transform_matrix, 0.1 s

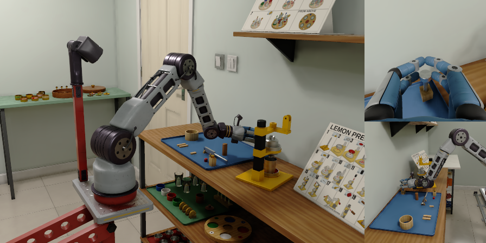R 1067 63 928, 92 -35 -17, -36 -93 0, 0, tips 18 -7 146, 18 7 146, -18 20 147, -18 -20 146. Base. Camera -102 -1180 1449, 49 83 -26, 86 -50 1
matrix: 0.161 -0.355 0.921 1.067 -0.058 -0.935 -0.351 0.063 0.985 0.003 -0.171 0.928; gripper: 0.000; thumb: 0.018 -0.007 0.146; index: 0.018 0.007 0.146; middle: -0.018 0.020 0.147; ring: -0.018 -0.020 0.146
base: 0.000 0.000 0.000

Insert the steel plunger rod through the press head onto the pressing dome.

matrix: 0.160 -0.355 0.921 1.067 -0.058 -0.935 -0.350 0.063 0.985 0.003 -0.170 0.932; thumb: 0.018 -0.005 0.145; index: 0.018 0.004 0.144; middle: -0.018 0.015 0.145; ring: -0.018 -0.016 0.145
